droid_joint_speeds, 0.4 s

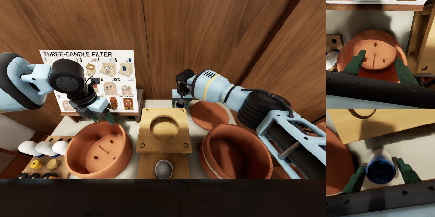R joints 98 12 -87 54 -102 81 -137, 618 -106 38, 1 -1 -100, 0 100 -1, 72. L joints 124 56 -102 121 94 -83 52, 422 247 180, 0 -1 -100, -22 -98 1, 67. Torso joints 433. Base. Head 0 51. Camera 176 0 557, 63 0 -78, 0 -100 0

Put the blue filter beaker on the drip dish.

[0.00, 0.00, 0.00, 0.00, 0.00, 0.00, 0.00, 0.60, 0.00, 0.00, 0.00, 0.00, 0.00, 0.00, 0.00, 0.39, 0.000, 0.000, 0.000, 0.000, 0.00, 0.00]
